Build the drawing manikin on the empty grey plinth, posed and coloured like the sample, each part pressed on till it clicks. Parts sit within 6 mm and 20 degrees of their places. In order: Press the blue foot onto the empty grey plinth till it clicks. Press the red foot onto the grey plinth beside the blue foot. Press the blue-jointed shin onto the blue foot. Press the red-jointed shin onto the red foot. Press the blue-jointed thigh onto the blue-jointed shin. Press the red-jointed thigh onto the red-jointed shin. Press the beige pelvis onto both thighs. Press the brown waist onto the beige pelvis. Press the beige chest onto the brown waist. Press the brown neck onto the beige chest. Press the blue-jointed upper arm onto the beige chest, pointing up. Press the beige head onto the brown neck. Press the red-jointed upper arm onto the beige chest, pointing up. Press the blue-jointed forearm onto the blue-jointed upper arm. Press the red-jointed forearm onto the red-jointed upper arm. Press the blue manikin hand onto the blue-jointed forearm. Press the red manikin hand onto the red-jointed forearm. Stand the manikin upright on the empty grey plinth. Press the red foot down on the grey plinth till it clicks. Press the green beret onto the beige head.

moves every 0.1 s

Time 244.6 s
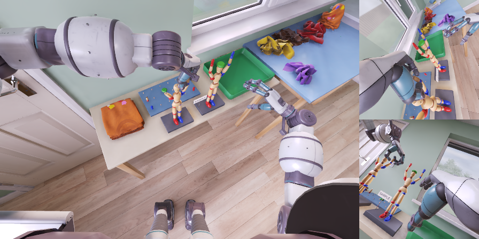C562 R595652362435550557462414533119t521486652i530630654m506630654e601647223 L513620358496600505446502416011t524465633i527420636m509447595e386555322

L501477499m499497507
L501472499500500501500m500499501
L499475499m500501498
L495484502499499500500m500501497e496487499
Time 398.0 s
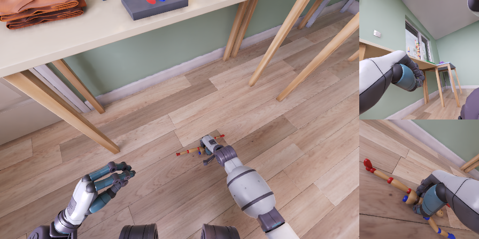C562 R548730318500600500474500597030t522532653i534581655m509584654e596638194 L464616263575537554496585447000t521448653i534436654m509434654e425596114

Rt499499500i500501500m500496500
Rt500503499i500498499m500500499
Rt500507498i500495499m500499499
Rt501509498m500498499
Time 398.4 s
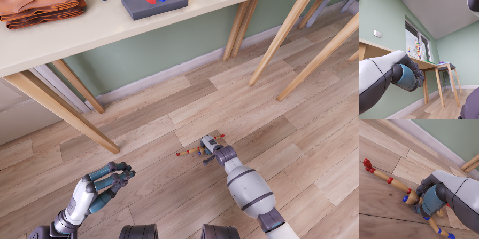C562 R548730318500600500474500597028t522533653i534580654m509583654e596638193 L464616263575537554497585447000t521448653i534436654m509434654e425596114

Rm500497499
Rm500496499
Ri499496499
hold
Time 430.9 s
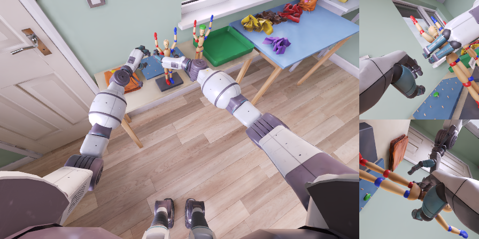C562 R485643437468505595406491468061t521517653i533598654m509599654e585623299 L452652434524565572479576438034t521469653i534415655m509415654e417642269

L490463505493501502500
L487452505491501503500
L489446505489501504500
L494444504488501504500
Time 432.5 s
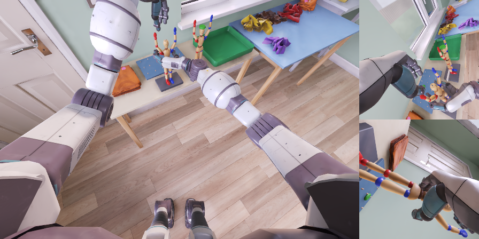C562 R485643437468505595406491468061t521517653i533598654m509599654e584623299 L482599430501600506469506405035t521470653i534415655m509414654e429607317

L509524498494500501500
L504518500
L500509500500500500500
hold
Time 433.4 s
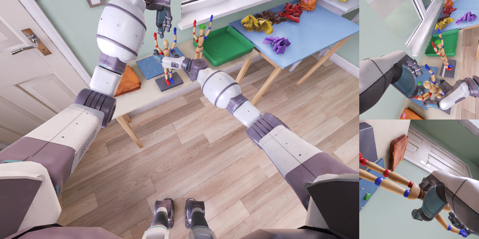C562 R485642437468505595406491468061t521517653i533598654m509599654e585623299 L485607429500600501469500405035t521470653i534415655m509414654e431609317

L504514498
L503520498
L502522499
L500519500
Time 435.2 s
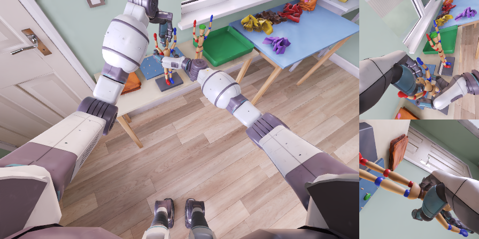C562 R485642437468505595406491468061t521517653i533598654m509599654e585623299 L486619428500600501469500405022t521463653i534421655m509421655e431614312

Lt500497499i499501499m500501499
Lt501489497i499504498m500503498
L500501500t502483495i499507498m500506497
Lt502482495i499509498m500508497
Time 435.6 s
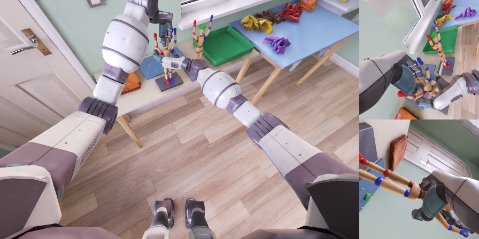C562 R485642437468505595406491468061t521517653i533598654m509599654e585623299 L486619428500600501469500405018t522460653i534422654m509422654e431614312

Li498510497m500509497
hold
Lt502480493i498512496m499510496
Lt503473490i498514495m499513494
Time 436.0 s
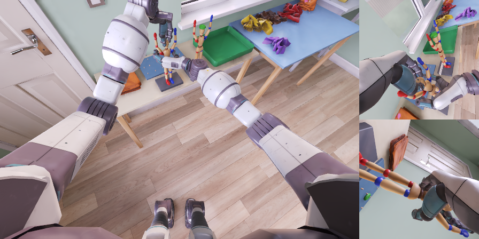C562 R485642437468505595406491468061t521517653i533598654m509599654e585623299 L486619428500600501469500405017t521460653i534423654m509423654e431614312

Lt503472489i498515495
L500502500t503472489i497516495m499514494
L500504500
L500507500t504473490
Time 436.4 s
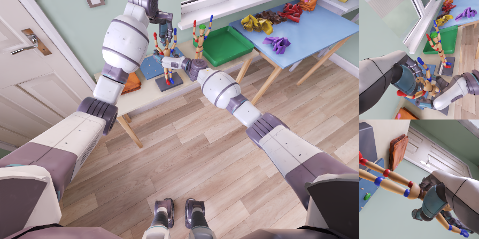C562 R485642437468505595406491468061t521517653i533598654m509599654e585623299 L486619428500600501469501405016t521459652i534423655m508423654e431614312

L500509500
L500511500
L499513500
L499514500
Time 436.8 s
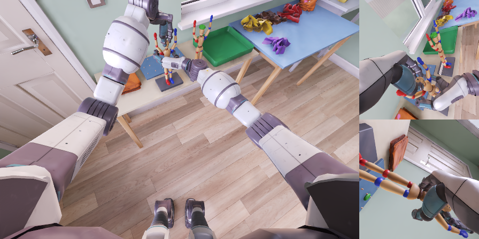C562 R485643437468505595406491468061t521517653i533598654m509599654e584624300 L486620429500600502469502405015t521459652i534423655m508423654e431615312

L499516500
hold
R500502502 L500502502500500500500
L500502502499500500500
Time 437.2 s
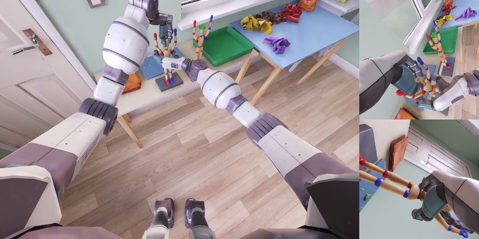C562 R485643437468505595406491468061t521517653i533598654m509599654e584624300 L486620429500600502469502405015t521459652i534423655m508423654e431615313

hold
hold
hold
hold
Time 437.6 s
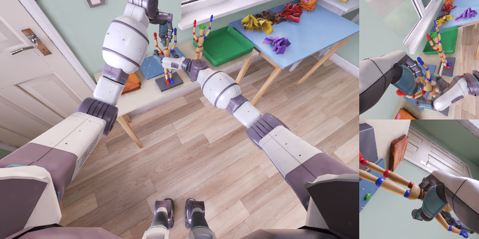C562 R485643437468505595406491468061t521517653i533598654m509599654e585624299 L486620428500600501469501405015t521459652i534423655m508423654e431615312

hold
L500502500499500501500
L500501499t503475491i498514495m500513495
L500499499t503477492m501512495
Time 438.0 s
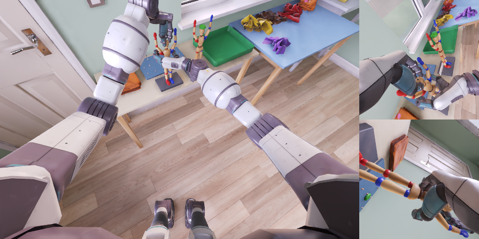C562 R485643437468505595406491468061t521517653i533598654m509599654e585624299 L486620428499600501469501405015t521459652i534423655m508423654e431614312

Lt503478492i498513496m501511495
L500498500t503479493
Li497511496
Lt503480493
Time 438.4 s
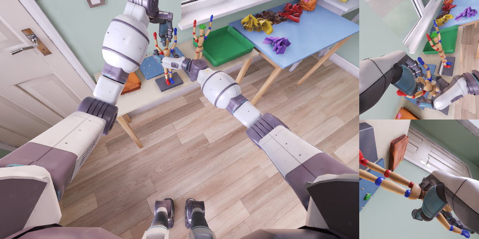C562 R485642437468505595406491468061t521517653i533598654m509599654e585623299 L486619428499600501469501405016t521459653i535423655m509423654e431614312

Li497511497m499510496
hold
L500501500
hold
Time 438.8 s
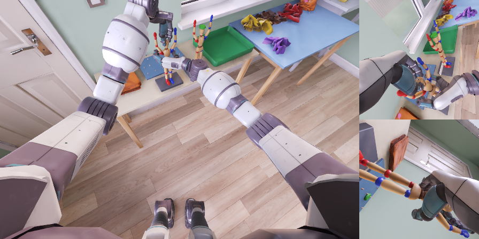C562 R485643437468505595406491468061t521517653i533598654m509599654e585624299 L486619428499600501469501405016t521459653i534422655m508423654e431614312

Lt502481494
hold
Lt503477492i498513496m500512495
L500501499t504469488i497517494m500515493
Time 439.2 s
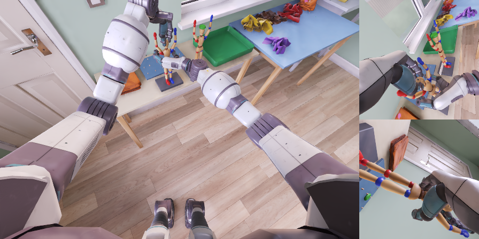C562 R485643437468505595406491468061t521517653i533598654m509599654e585624299 L486619428499600501469501405016t521459653i534423655m508423654e431614312

L499502499t504468487m500516493
L499504499i497517494
L499506500
L500507500
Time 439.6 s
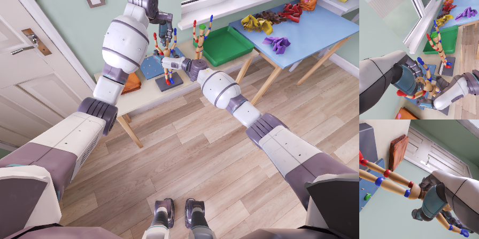C562 R485643437468505595406491468061t521517653i533598654m509599654e584624299 L486619428500600501469501405015t521458652i534423655m508423654e431615312

L500509500t505468487
L500511499
L499513500
L499514500
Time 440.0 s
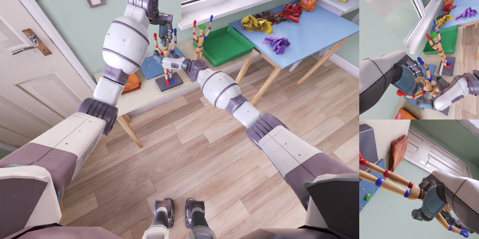C562 R485643437468505595406491468061t521517653i533598654m509599654e584624300 L486620428500600502469502405015t521458652i534423655m508423654e431615312

L499514500
L499515500
L499516501
hold
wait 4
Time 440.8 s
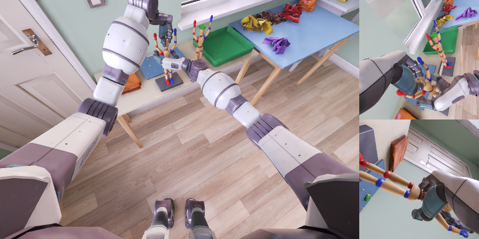C562 R485643437468505595406491468061t521517653i533598654m509599654e584624300 L486620429500600502469502405015t521458652i534423655m508423654e431615312

L499518500
L498520500
L498521500
L498523500
hold
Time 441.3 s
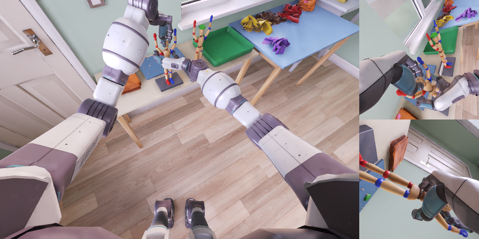C562 R485643437468505595406491468061t521517653i533598654m509599654e584624300 L486620429500600503469503405015t521458652i534423655m508423654e430616312

hold
hold
hold
Lt501475489i497519493
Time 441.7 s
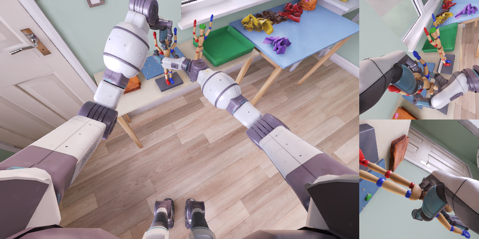C562 R485642436468505595406491468061t521517653i533598654m509599654e585623298 L485625427499600501469500405007t524453651i534423655m508428652e430617309

hold
hold
hold
hold
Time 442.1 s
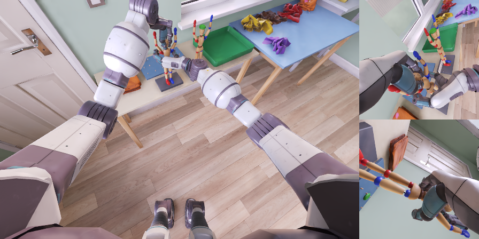C562 R485642437468505595406491468061t521517653i533598654m509599654e585623299 L485625427499600501469501405007t523453651i535424655m508428653e430617310

hold
L500503499
hold
hold
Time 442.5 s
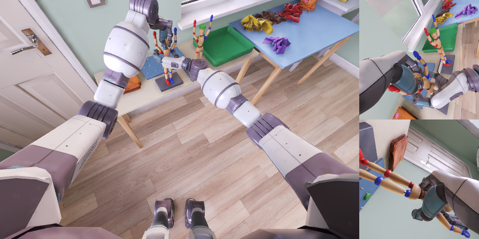C562 R485642437468505595406491468061t521517653i533598654m509599654e585623299 L485625427499600501469501405007t523453651i535424655m508428653e430617310

L500503500
hold
hold
hold
Ri500501500 Lt501477491i497517494m500511495
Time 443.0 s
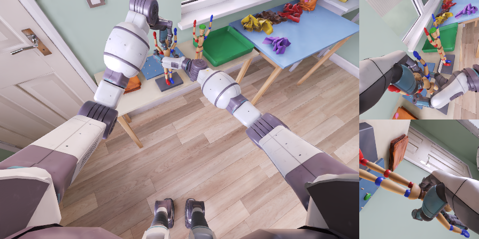C562 R485642437468505595406491468061t521517653i533598654m509599654e585623299 L485626427499600501469501405007t523453651i535424655m508428653e430617310

Rt500496500i500504500m500504500 Lt500489497i498508498m500505498
Rt500493500i500508500m500507500 L501501500t500500499i499500500m499500500
Rt500490500i500510500m500510500 Lt500500499i500499500m500499500
Rt500489500i500510500m500510500 Lt500500499i500499500
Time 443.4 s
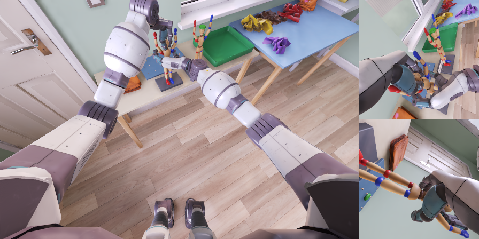C562 R485643437468505595406491468075t521511653i534606654m509606654e585624299 L485626428499600501469500405010t524455651i535422655m508427653e431617310

Rt501489500i500510500m500511500 Lt499500500m500499500
Rt501491500i500509500m500509500 Lt500501500i500499499m500498499
Lt499507501i499495499m500493500
Lt499514501i499491499m501488501
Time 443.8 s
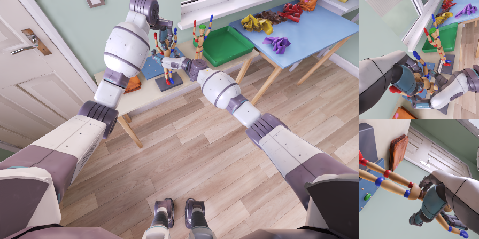C562 R485643437468505595406491468098t522499653i534617654m509617654e585624299 L485626428499600501469500405016t523458651i535420654m508423653e431617310

R500501500 Lt499515501i499490500m501486501
Lt499510501i500495500m501492501
Lm500498501
hold
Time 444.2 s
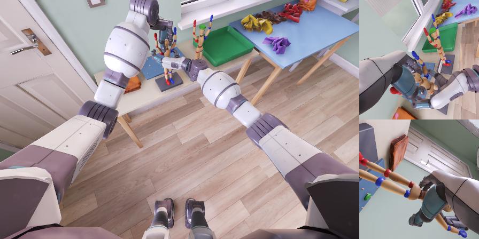C562 R485643437468505595406491468100t522498653i534618654m509618654e584624299 L485626428499600501469500405041t522472653i534411654m509411654e431617310

hold
L500501501
hold
hold
L500500501
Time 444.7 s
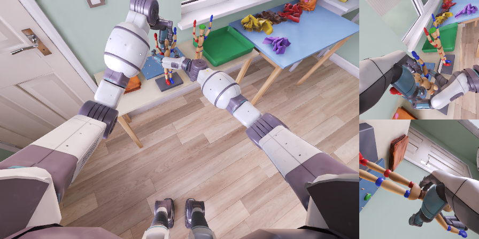C562 R485643437468505595406491468100t522498653i534618654m509618654e584624299 L485626428499600501469500405041t522472653i534411654m509412655e431617310

hold
hold
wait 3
L500497500
L500493500
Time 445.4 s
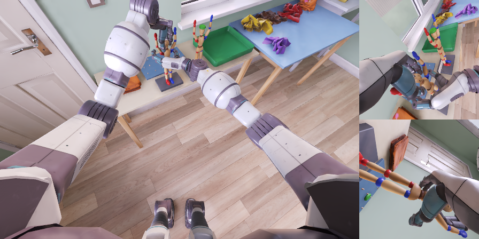C562 R485643437468505595406491468100t522498653i534618654m509618654e584624299 L485625428499600501469500405041t522472653i534411654m509412655e431616310

R501500497 L500484500
R502500493 L500476500
R505500486 L501466499
R508499479 L501461498
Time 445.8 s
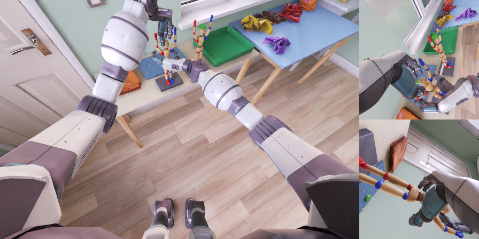C562 R485643434468505595406491468100t522498653i534618654m509618654e587624297 L486617428499600501469500405040t522472653i534411654m509412655e431613313

R512499472 L502461494
R514498467 L503465487
R517499465 L504472477
R519497466 L504477467
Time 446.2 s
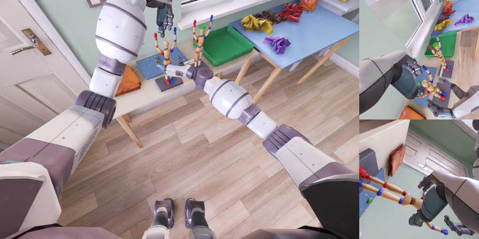C562 R492642420468506595405492469100t522498653i534618654m509618654e599626289 L487601421500600501469501405040t522472653i534411654m509412655e431610316

R523498470500499500500 L503486458503497499500
R527499474500497500500 L502494453507493497500
R533498483500495501500 L499504451509491496500
R536499490501494501500 L496510451509490496500
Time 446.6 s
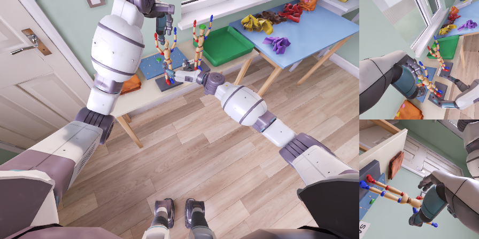C562 R501642410465506593407491466100t522498653i534618654m509618654e612625280 L487598405503599510477511403040t522472653i534411654m509412655e427620306

R539500500501494500500 L491516454509491497500
R539502506500494500500 L488522456508491497500
R536501511500495500500 L484527460508492497500
R531502512500496500500 L482530464507492498500
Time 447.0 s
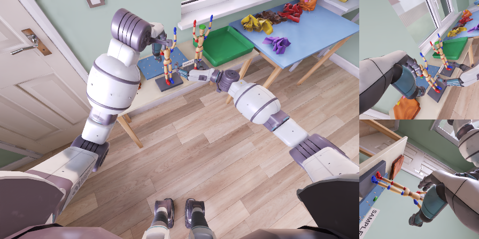C562 R518642411457506590410491457100t522498653i534618654m509618654e619622277 L482607386506597525491526404040t522472653i534411654m509412655e420634285

R523501511 L481529470506493498500
R515500508500498500500 L482527476505495498500
R507500504 L486522484504496499500
R503500502 L490516490
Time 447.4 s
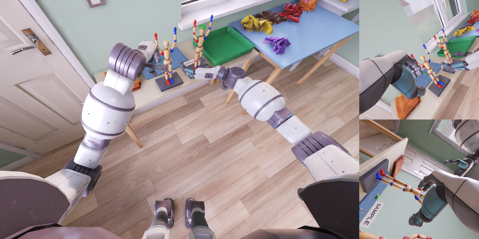C562 R523642414455506589411491455100t522498653i534618654m509618654e620620279 L476616378506595532498532405040t522472653i534411654m509412655e414643265

L495508495501499500500
hold
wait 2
L500501500
hold
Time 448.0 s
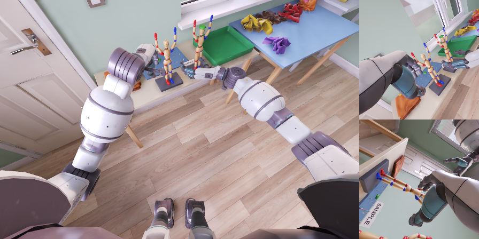C562 R523642414455506589411491455100t522498653i534618654m509618654e620620279 L474618377505594533499533406040t522472653i534411654m509412655e413643262

L499500500
hold
L500499501
hold
hold
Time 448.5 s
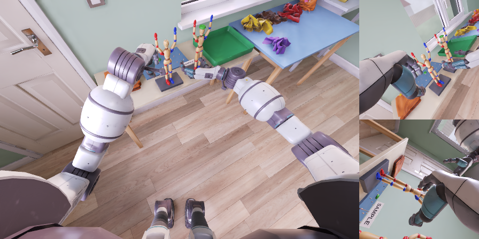C562 R523642414455506589411491455100t522498653i534618654m509618654e620620279 L474618377505594533499533406040t522472653i534411654m509412655e413643262

Lt501499500i500499501
Lt525488500i501481501m500490503
Lt554464488i502451494m500468505
Lt561441468i503433478m499430493
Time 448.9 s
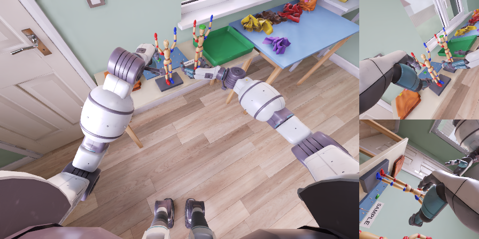C562 R523642414455506589411491455100t522498653i534618654m509618654e620621279 L474618377505594533499533406046t551459652i536388655m509398659e413643262

Lt535428450i502438468m498418473
Lt493433450i500467478m497439468
Lt483459469i500488490
Lt489482485i500495494m499497498
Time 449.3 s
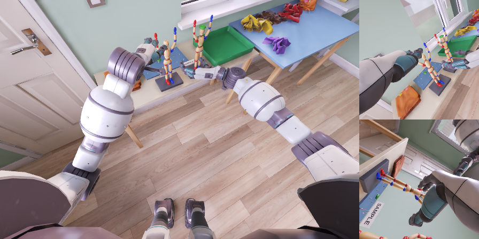C562 R523642414455506589411491455100t522498653i534618654m509618654e620620279 L474618377506594533499533406034t576375593i537328626m506313629e413643262

Lt497502502i494513512m499518514
Lt496521514i488552531m499574526
Lt485539517i490592531m501616491
Lt471550507i496591513m503601448
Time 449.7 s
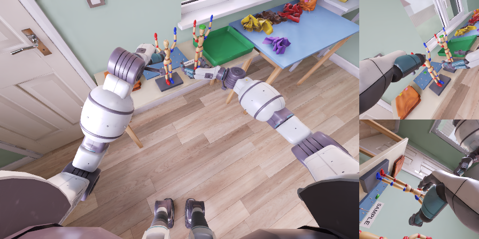C562 R523642414455506589411491455100t522498653i534618654m509618654e620621279 L474618377505594533499533406000t563402608i525399659m506419641e413643262

Lt463550494i500556499m503550441
Lt475533493i500521497
Lt487516497i500505499
Lt492503496m500501498
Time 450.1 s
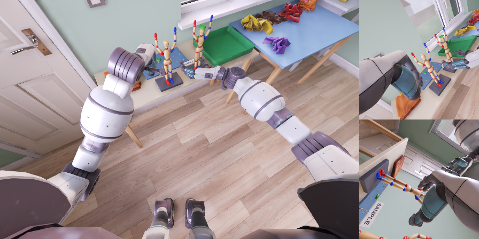C562 R523642414455506589411491455100t522498653i534618654m509618654e620620279 L474618377505594533499533406000t533444603i525434656m509445594e413643262

L500501501t496502498i501504499
L501505503501499500500i500503499
L503510507502498499500t499501498i500503499
L505518512502497499500i500503499
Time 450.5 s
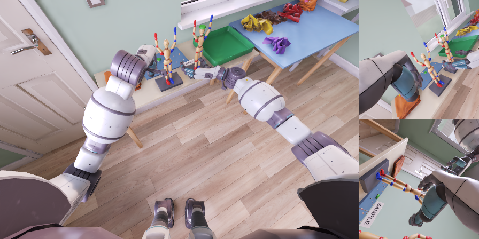C562 R523642414455506589411491455100t522498653i534618654m509618654e620620279 L475620378506594534501534406000t530446601i526439654m508446593e414644261

L506525518504497499500
L508533524505496498500i500501500e512507489
L509538527506495498500e516508488
L510541528507494498500e521509488
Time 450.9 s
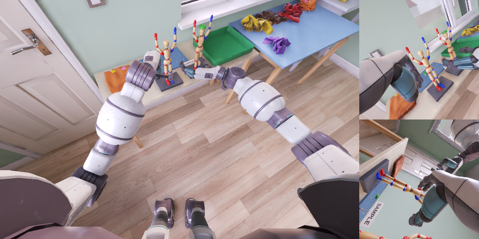C562 R523642414455506589411491455100t522498653i534618654m509618654e620621279 L478632388506592539507539408000t530446600i526440654m508446593e419647258

L510543528508493498500e525510487
L510544527508493498500
L509543527509493498500e518505495
L509544526509493497500e509502501
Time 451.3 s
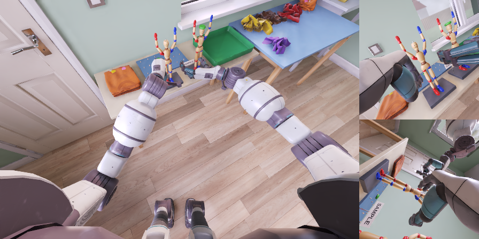C562 R523642414455506589411491455100t522498653i534618654m509618654e620621279 L482652401504587550518549414000t530446600i526440654m508446593e428650255

L507544526510492497500e506500506
L507546525510492497500e507499508
L507544523509493497500e502496514
L506538519507495498500e500495516
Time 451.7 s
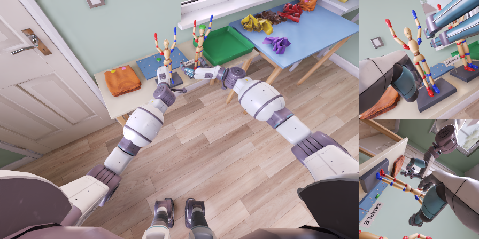C562 R523642414455506589411491455100t522498653i534618654m509618654e620620279 L485669411502580560528557423000t530446600i526440654m508446593e430649259

L504532515504497499500e497493517
L502525511e495493516
L500518509e497495512
L500516505e501498506
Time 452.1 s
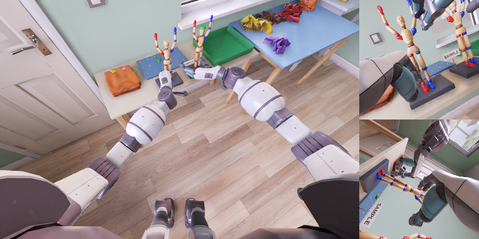C562 R523642414455506589411491455100t522498653i534618654m509618654e620620279 L485679416501579562530559425000t530446600i526440654m508446593e430647265

L501511503e503500503
L501506502e502500502
L500505501e502500501
Le501500501
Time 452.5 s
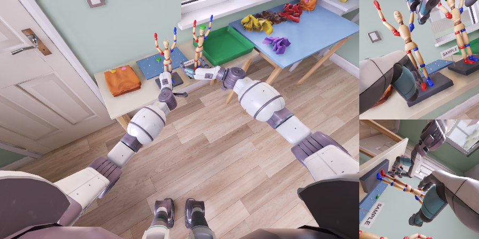C562 R523642414455506589411491455100t522498653i534618654m509618654e620621279 L485682417501579562530559425000t530446600i526440654m508446593e430647266

hold
hold
hold
L500500500
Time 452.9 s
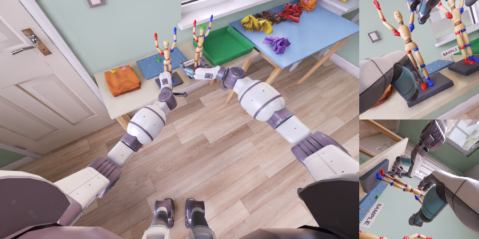C562 R523642414455506589411491455100t522498653i534618654m509618654e620621279 L485682417501579562530559425000t530446600i526440654m508446593e431647266

hold
hold
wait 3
L501499500
hold
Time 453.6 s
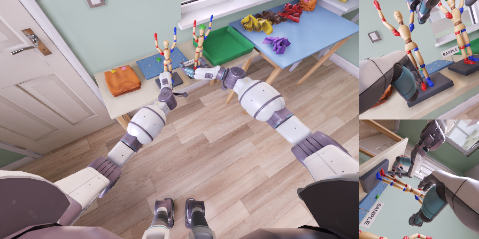C562 R523642414455506589411491455100t522498653i534618654m509618654e620621279 L486682417501579562530559425000t530446600i526440654m508446593e431647266

L500499500
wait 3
L500501501
L499502503
L499503504
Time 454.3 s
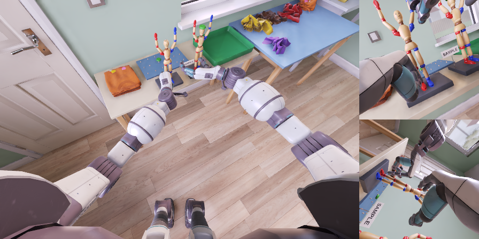C562 R523642414455506589411491455100t522498653i534618654m509618654e620621279 L485682417501579562530559425000t530446600i526440654m508446593e431647266

L498503505
L499503504
L498503504
L498503504
